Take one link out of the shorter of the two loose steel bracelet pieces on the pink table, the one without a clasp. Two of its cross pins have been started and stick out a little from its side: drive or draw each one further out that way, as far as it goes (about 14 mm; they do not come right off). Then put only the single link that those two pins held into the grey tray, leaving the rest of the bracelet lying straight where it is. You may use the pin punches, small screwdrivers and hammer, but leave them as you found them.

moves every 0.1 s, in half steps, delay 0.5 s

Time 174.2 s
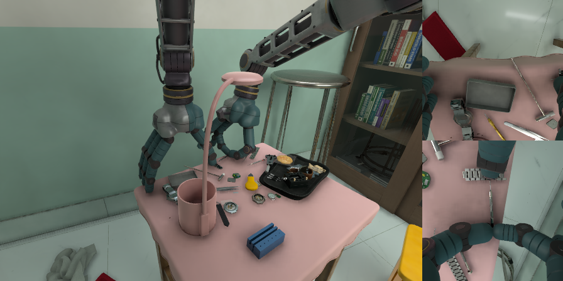C528 R521609431480597489432494573000t500486708i537625733m500512711r463624732e579477348 L478605399497600500587502550202t500621731i537383735m500383734r463383735e493438320

Rt500514491m500476484
R499498498t500516490m500474482
R500498500t500517489m500473481 Lt500489504
Rt500515490i500499500m500474483r500499500
R499498496t500514491i500498500m500477485r500498500
R498496494t500511493i500495501m500481488r500494502
R497496493t500507495i500494502m500486491r500494502 Lt500488505
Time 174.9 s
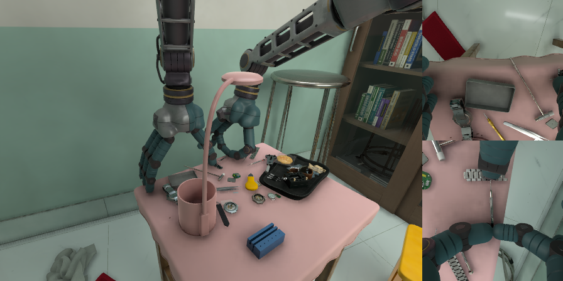C528 R521609430480597489432494573000t500486708i537625733m500512711r463625732e581476348 L478605399497600500587502549202t500620732i537383735m500383734r463383735e493438320

Ri500498501m500487492r500498501
Rt500507496i500502500r500502499
hold
Ri500503499r500503499
R500498497 Lt500488504
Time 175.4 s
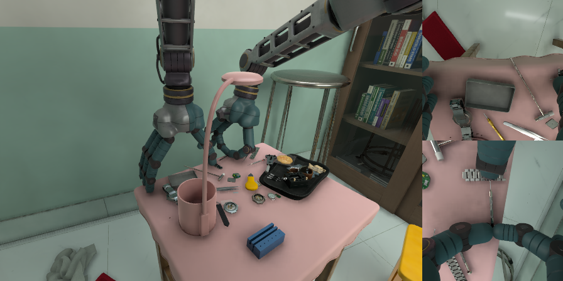C528 R520609431480597489432494573000t500486708i537622733m500512711r463622733e579477348 L478605399497600500587502550202t500620731i537383735m500383734r463383735e493438320

R504498499
R506496501t500508495i500502499m500486491r500501499
R504498499503500497500t500509494m500484490 Lt500487505
R502498496505500496500
R501496494506500495500t500510494m500483489r500501500
R501496494505500496500t500512493m500480487
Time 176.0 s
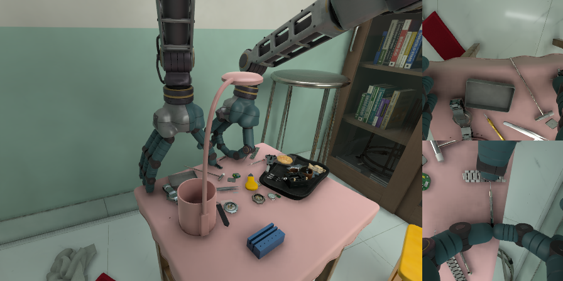C528 R520609430480597489432494573000t500486708i537622733m500511711r463623733e579476348 L478605399497600500587502550202t500620732i537383735m500383734r463383735e493438320

Rt500513491m500478485
Rt500513492i500499500r500499501
R502498499t500510494i500495502m500483489r500495502
Rt500507496m500487492
Ri500499501r500498501 Lt500486505
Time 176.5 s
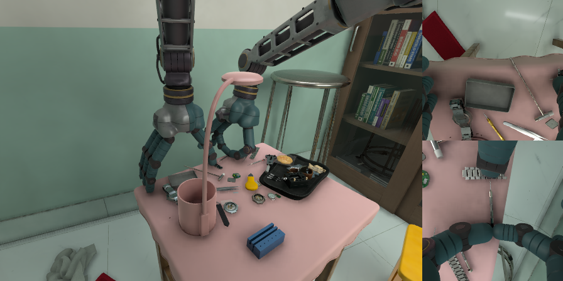C528 R521610431482598492432493573000t500486708i537624732m500512711r463624732e583473350 L478605399497600500587502550202t500620731i537383735m500383734r463383735e493438320

Ri500502499r500502499
hold
hold
R499498498
Ri500502499r500502500
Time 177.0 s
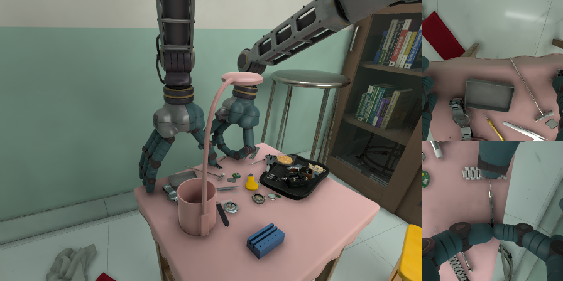C528 R521609431483598493432493573000t500486708i537621734m500511711r463621734e584472350 L478605399497600500587502550202t500620732i537383735m500383734r463383735e493438320

hold
hold
hold
hold
Lt500486506
hold
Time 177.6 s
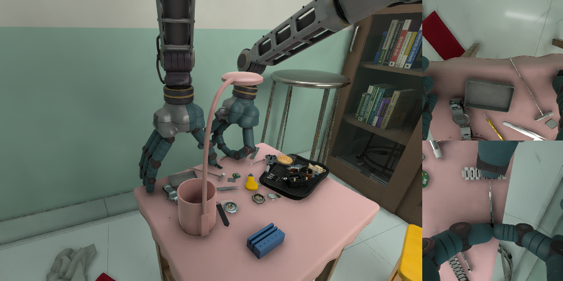C528 R521609431483598493432493573000t500486708i537623733m500511711r463624733e583473350 L478605399497600500587502550202t500620732i537383735m500383734r463383735e493438320

R497498497
R496498495
R495498494 Lt500487505
hold
Lt500487504
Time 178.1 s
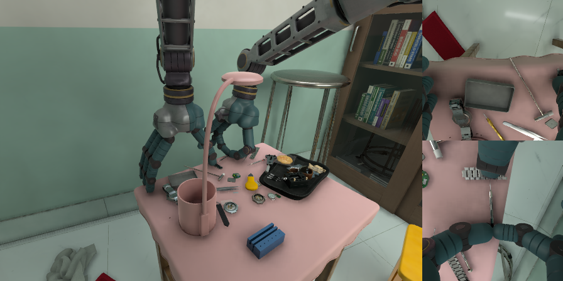C528 R521609431483598493432493573000t500486708i537624732m500511711r463624733e583473350 L478605399497600500587502550202t500619732i537383735m500383734r463383735e493438320

hold
hold
R500498497 Lt500487504
R502498496
Lt500487505
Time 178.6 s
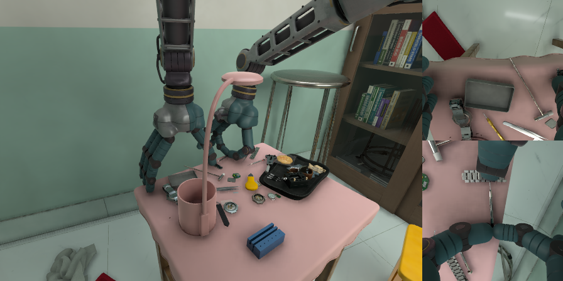C528 R520610430483598493432493573000t500486708i537624732m500511711r463624733e583472350 L478605399497600500587502550202t500619732i537383735m500383734r463383735e493438320

Lt500487505
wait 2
Rt500504498m500493496
Rt500499500m500499500
Rm500501500
Rt500498500m500502500
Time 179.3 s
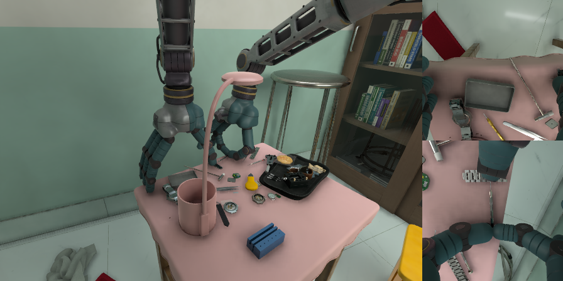C528 R520610430483598493432493573000t500486708i537624732m500511711r463624733e584472350 L478605399497600500587502550202t500620732i537383735m500383734r463383735e493438320

Rt500497500m500503500
Rt500496500m500503500
Rt500494500i500517492m500504500r500516491
Rt500494501i500527485r500522488
Ri500526484r500522487
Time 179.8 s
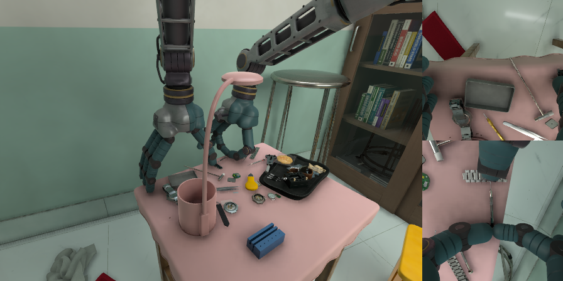C528 R520609430483598493432493573000t500485708i537624732m500512711r463624733e584472350 L478605399497600500587502550202t500620732i537383735m500383734r463383735e493438320

Ri500521485r500521486 Lt500486506
Ri500515488r500518486
Rt500498501i500510492r500514489
Ri500506495 Lt500486505
Rr500503497
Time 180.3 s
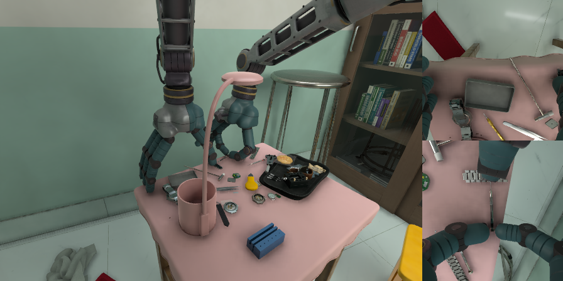C528 R520610430483598493432493573009t500480707i537644722m500517711r463641724e584472350 L478605399497600500587502550202t500620732i537383735m500383734r463383735e493438320

Rt500499501
R503498500r500501499
R508500507498500501500t500500501r500506495
R512500511497500503500r500506494 Lt500487504
R514502512497500503500r500503497
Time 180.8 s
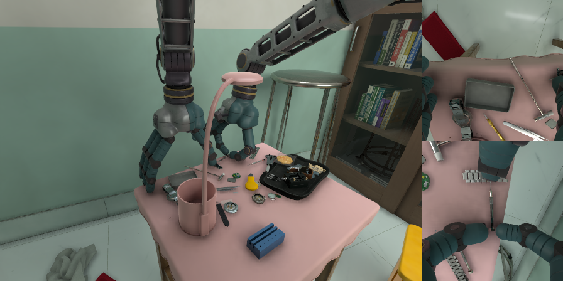C528 R520609430483598493432493573010t500478707i537663707m500517711r463664707e584472350 L478605399497600500587502550202t500619732i537383735m500383734r463383735e493438320

R512502506 Lt500487504
R507502499500500500500t500500502
R503502497 Lt500487505
hold
hold
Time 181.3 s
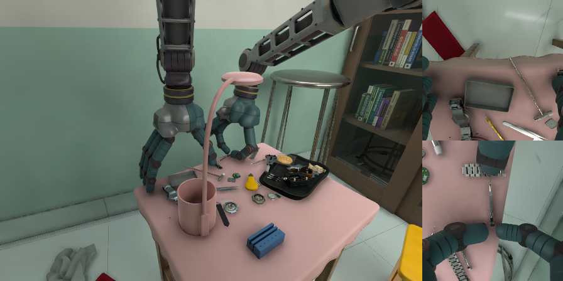C528 R522609432481598491432494573010t500479707i537664707m500517711r463664706e581475349 L478605399497600500587502550202t500619732i537383735m500383734r463383735e494438320

hold
R499502496501500502500t500504501m500495500
hold
Rm500495500
Rt500503501m500495500
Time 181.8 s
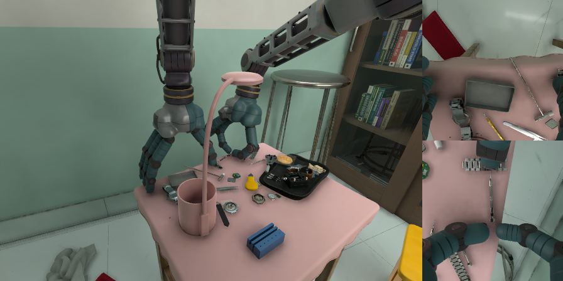C528 R523609433481598490432494573009t500480707i537664707m500517711r463665706e575479346 L478605399497600500587502550202t500620731i537383735m500383734r463383735e494439320

Rt500503501 Lt500486506
Rt500503501
Rt500499500m500499499
Rt500505497i500496504m500489494r500495505 Lt500486505
Rt500511493i500490508m500479487r500490508
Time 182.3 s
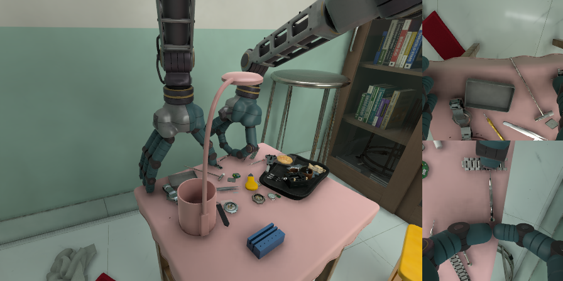C528 R523610433481598490432494573000t500484707i537664707m500512711r463665706e576479346 L478605399497600500587502550202t500620731i537383735m500383734r463383735e493439320

Rt500516490i500490508m500472481r500490508
Ri500490508m500474482r500490508
Ri500490507r500490507
Rt500515492i500490507r500490507
Ri500489507r500489507
Ri500489507r500489507 Lt500487504
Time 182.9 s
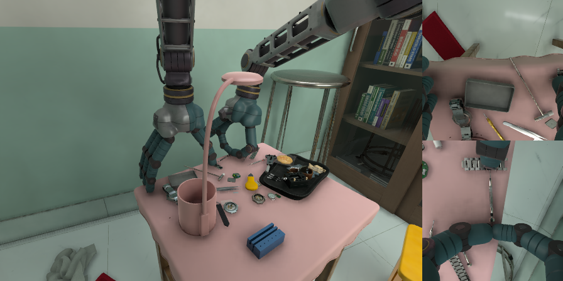C528 R523610433481598491432494573000t500486706i537660710m500509710r463660710e576479346 L478605399497600500587502550202t500619732i537383735m500383734r463383735e493438320

R498498494i500489506m500474483r500489506 Lt500488504
R495498491i500489506r500489506
R493498488i500491505r500490505
R492498486i500492504r500490505
R490498485
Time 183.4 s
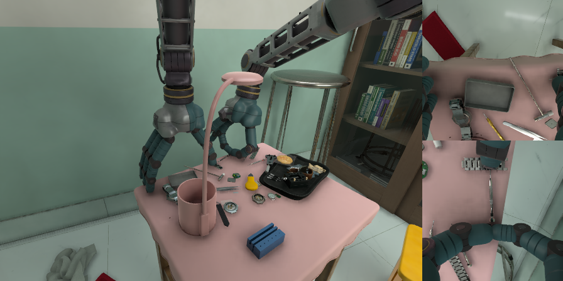C528 R523610433481598491432494573000t500487705i537644722m500508709r463644722e576479346 L478605399497600500587502550202t500619732i537383735m500383734r463383735e493438320

R487498484
R483498483i500498501
R479498481
R479498481 Lt500488505
R487498487i500499500 L492536481483498524500
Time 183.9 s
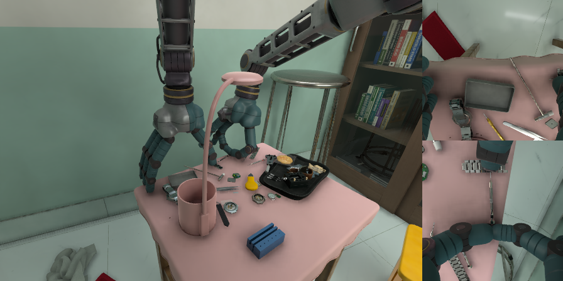C528 R523610432481598491432494573000t500487705i537629731m500508709r463628731e579476348 L478605399497600500587502550202t500620732i537383735m500383734r463383735e493438320

R487498487
hold
L493536475
hold
Lt500489504
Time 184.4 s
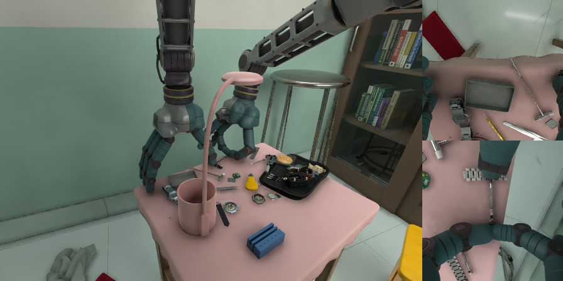C528 R521610430481598491432494573000t500487706i537625732m500508709r463624732e582474349 L478605399497600500587502550202t500620732i537383735m500383734r463383735e493438320

Rm500475483 Lt500489504
R490498490t500511494i500490504m500480487r500491503
R497498493t500507495i500488505m500485490r500488505 Lt500490504
R502496496t500503497i500488504m500490493r500488504
Rt500500499i500488504m500496497r500488504
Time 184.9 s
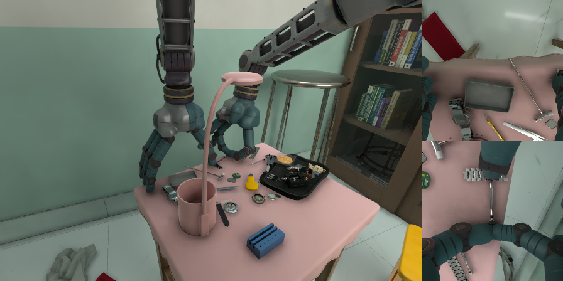C528 R521610430481598491432493573000t500487706i537624732m500508709r463624732e583474349 L478605399497600500587502549202t500619732i537383735m500383734r463383735e493438320

Rt500504497i500501499m500490493r500500499
Rt500512493i500512496m500480486r500512496 Lt500489504
Rt500515491i500515495m500475483r500515495 L492536478
Ri500510496
Rt500511494i500511495m500481488r500511495
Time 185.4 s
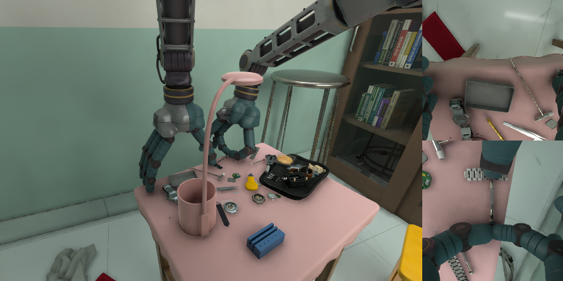C528 R521610430481598491432494573000t500486706i537613737m500508709r463614736e583474349 L478605399497600500587502550202t500620732i537383735m500383734r463383735e493438320

Rt500502499i500522488m500495496r500522488 L494534479
Rt500493502i500530483m500509501r500530482
Rt500491503i500527482m500511502r500523486
Ri500520485m500510502r500520485
Ri500513490m500505502r500513489
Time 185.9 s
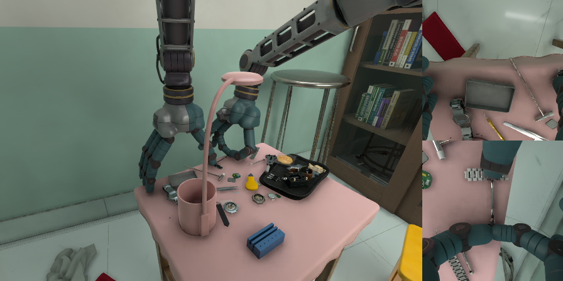C528 R521610430481598491432494573000t500487705i537622733m500508708r463623733e583474349 L478605399497600500587502550202t500620732i537383735m500383734r463383735e493438320

hold
Rt500499502
Rm500499500
hold
Rt500500502
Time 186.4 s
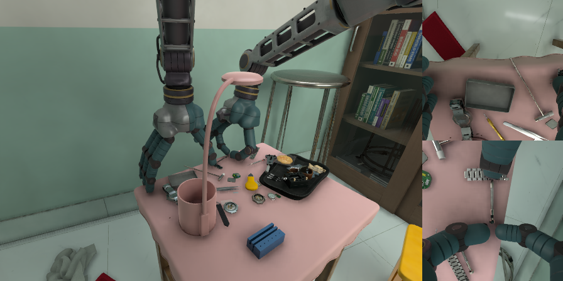C528 R521610430481598491432493573009t500480707i537657713m500518710r463655714e583474349 L478605399497600500587502550202t500620732i537383735m500383734r463383735e494438320

R495500494498500501500m500499500
R491502489497500503500t500500502
R487502484498500504500
R486502483498500504500
R492502486
Lt500488504
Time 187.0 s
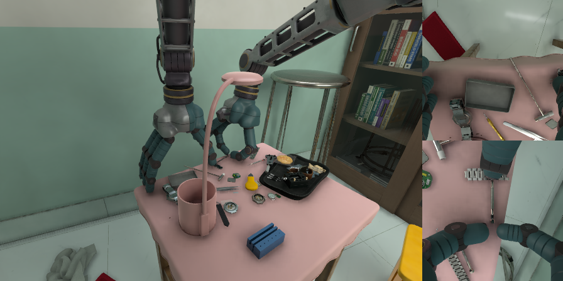C528 R521609430481598491432494573011t500480708i537664707m500518711r463664706e583474349 L478605399497600500587502550202t500620732i537383735m500383734r463383735e494438320

R498502494t500498502
Rt500497502
Rt500499502m500498500
Rt500504501m500495500
Rt500504500m500495500 Lt500487505
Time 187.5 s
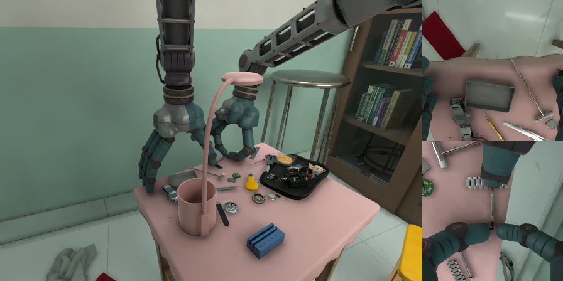C528 R519609428479597489432494573008t500481708i537664707m500518711r463664706e583474349 L478605399497600500587502550202t500620732i537383735m500383734r463383735e494438320

Rt500504500m500495500
Rt500503501m500495500
Rt500503501m500500499
Rt500501499i500499500m500496497r500498502 Lt500486505
Ri500497502r500496504
Rt500501499i500497502m500494498r500495505 Lt500486506
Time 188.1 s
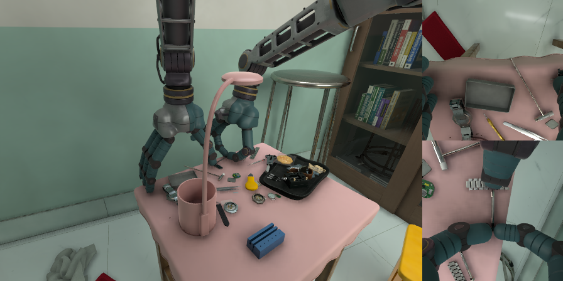C528 R519609428479597489432494573001t500485707i537664707m500514711r463664706e583474349 L478605399497600500587502550202t500621731i537383735m500383734r463383735e494438320

Ri500501499r500494506
R503500500t500502499i500504497m500494498r500494505
R508500504t500503499i500504497m500494497r500496503 Lt500486505
R511498507
R515498509t500504498i500500499m500492496r500497502
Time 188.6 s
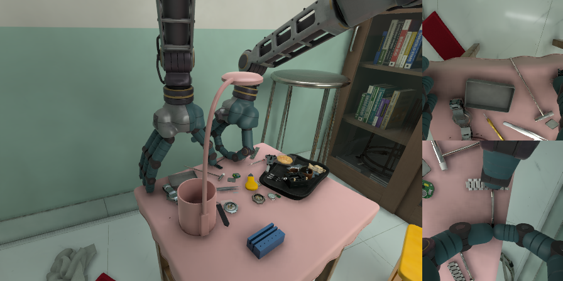C528 R519610428479597489432494573000t500486707i537656713m500512710r463662709e583474349 L478605399497600500587502550202t500620731i537383735m500383734r463383735e494438320

R516498510i500499501r500495504
R515498509
R509496505t500505497i500495504m500491495r500496503
R504496499t500505497i500498502m500491495
Rt500506497i500499500m500490495r500498501
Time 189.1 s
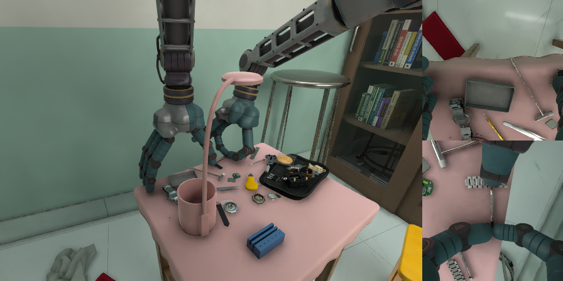C528 R519609429479597488432494573000t500485708i537657713m500512710r463655714e582475349 L478605399497600500587502550202t500620732i537383735m500383734r463383735e494438320

R500496497500500500500i500503498m500490494r500497502
Rt500506497m500489494r500497502
Rt500507497i500504497r500497502 Lt500487505
Rt500507496i500502498m500488493r500497502
Rt500505497i500494504m500492495r500489507
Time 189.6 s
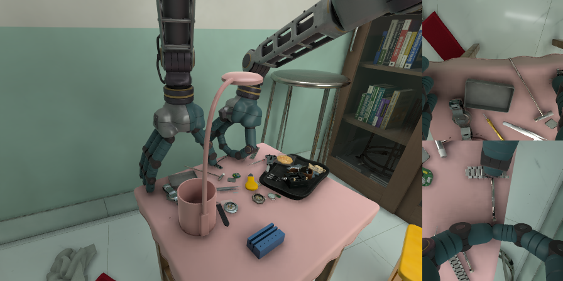C528 R522610431478597488432494573000t500486707i537651718m500509710r463649719e580477348 L478605399497600500587502550202t500619732i537383735m500383734r463383735e494438320

Rt500501499i500487509m500497498r500489507 Lt500487505
R499496493t500499500i500496503m500500499r500489506
Rt500499500i500506496m500500499r500498501
Rt500499500i500511492r500503497
Ri500509493r500508495
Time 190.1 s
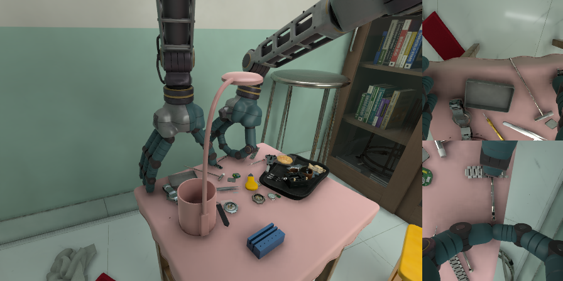C528 R522609431478597488432494573000t500487707i537650719m500509710r463645722e579477347 L478605399497600500587502550202t500620732i537383735m500383734r463383735e494438320

Ri500507495r500508495
Rm500499500r500507496 L494532479
R497498497t500498500m500502500r500511493 L495526481t500487505
Rt500495501i500507494m500506501r500517488 L496518485
R496498495t500494501i500507494m500508501r500518486 L497512487
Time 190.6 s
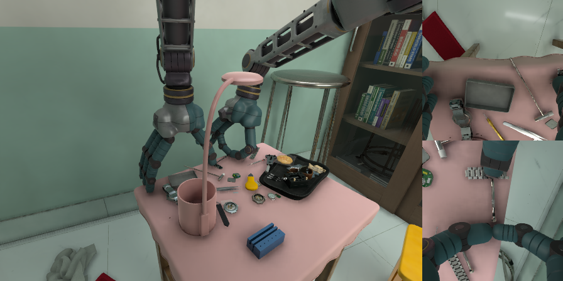C528 R522609431478597488432494573000t500485707i537645722m500511710r463636726e580477348 L478605399497600500587502550202t500620732i537383735m500383734r463383735e494438320

R498498494i500509492m500506501r500513489 L498506488
R496498488t500496501i500510491 L497502490t500489504
R493498485i500507494 L497498493t500490503e538548500
R489500483t500497502m500500499 L498494494t500491503e534542501
R488500482m500499500 L498492494t500493502e527536502
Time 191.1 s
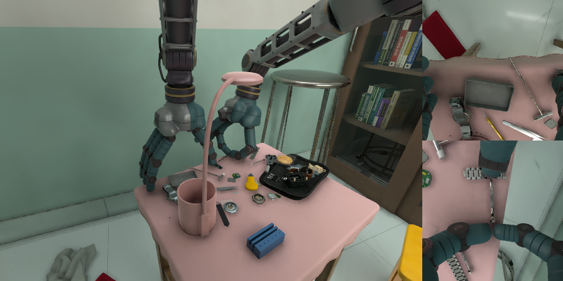C528 R521610431478597488432494573003t500483707i537653716m500514710r463654715e578478347 L478604399496600499586504550202t500619732i537383735m500383734r463383735e495438320

R488498482t500498503 L499496496t500495502
R492500483t500499502i500499501m500499500r500500501 Lt500497501
R494500487i500499500 Lt500499500
Ri500500499 Lt500499500
Rt500499502i500501499r500499500 Lt500501500
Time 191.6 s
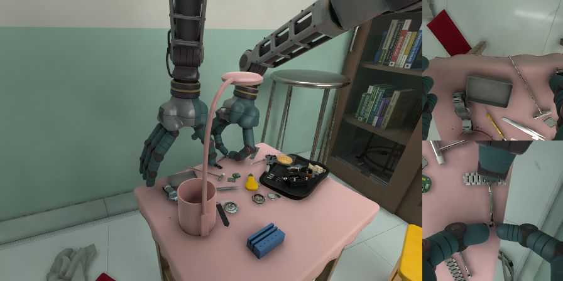C528 R519610429479597488432494573010t500480706i537664706m500518710r463664706e580476348 L479602399491599495586510550202t500614734i537383735m500383734r463383735e499439321

R499500496 Lt500501500
Rr500501499 Lt500502499
Lt500502499
Rt500500502m500498500 L499502496t500503499
Rt500504501m500495500 Lt500503499
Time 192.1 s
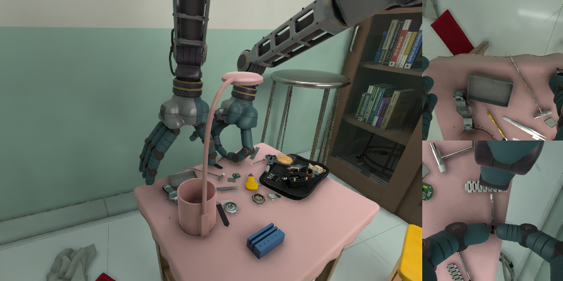C528 R518610427479597488432494573009t500480707i537663707m500517710r463664707e583473350 L479601399489599494586512550202t500615734i537383735m500383734r463383735e500440321

Lt500503499
Rt500504501m500495500
Rt500503501m500495500
Rt500503501
Rt500499500i500499501m500498499r500499501
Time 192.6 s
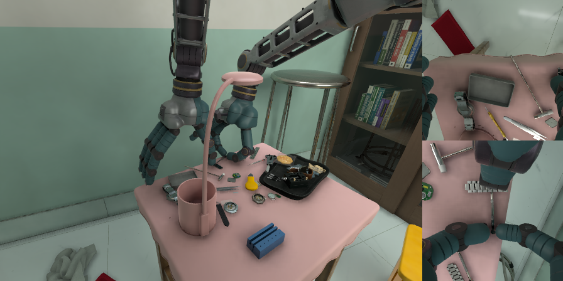C528 R518610427479597488432494573007t500481707i537665706m500516710r463665706e583474349 L478601399489599494586513550202t500617733i537383735m500383734r463383735e500440321

Rt500501499i500495504m500496497r500495504
Rt500503499i500492507m500494497r500493506
Rt500503499i500491507m500494497r500492507
Ri500492506m500493497r500492506
Rt500504498i500494505r500493505
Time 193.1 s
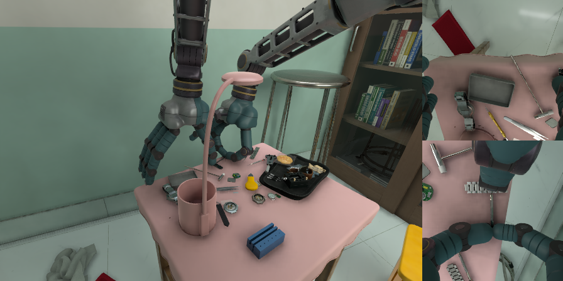C528 R518609427479597488432494573000t500486707i537664706m500511711r463664706e583474349 L478601399488599493586513550202t500619732i537383735m500383734r463383735e501440321

Ri500496504m500492496
Rt500505498i500496503m500491496r500497503
R503500497m500491495r500497502
R507498502i500499500m500490495r500496503
R511498507t500506497i500498501m500489494
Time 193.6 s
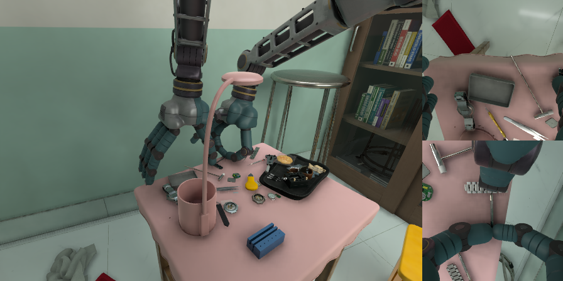C528 R518610427479597488432494573000t500486707i537654715m500510710r463654715e583474349 L478601399488599493586513550202t500619732i537383735m500383734r463383735e501440321

R515498509i500497502r500497502
R513498507t500507496i500496503m500488493
R513496507
R511496504t500508496i500497502m500487492r500497502
hold
